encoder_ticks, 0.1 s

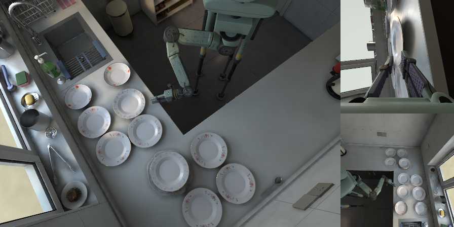R joints 87 102 -113 126 19 -100 31, 628 -411 862, 30 -92 -26, -8 25 -97, 19. Torso joints 605. Base. Camera 1091 -139 2053, -31 -11 -95, -21 98 -5
3038,3214,757,3482,2261,913,2395,19,605,0,0,2048

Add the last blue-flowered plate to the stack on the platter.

3047,3204,735,3457,2241,940,2401,19,605,0,0,2048
